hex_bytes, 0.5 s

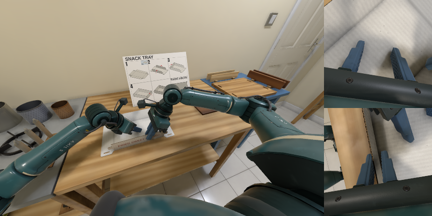R -58 381 296, -45 88 -16, -33 0 94, 14. L -133 403 359, 35 81 47, 81 0 -59, 49. Base. Camera 420, 0 62 79, 100 0 0

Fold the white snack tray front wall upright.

7CA7E1860800800800FFF8008008008008008008CA800800800
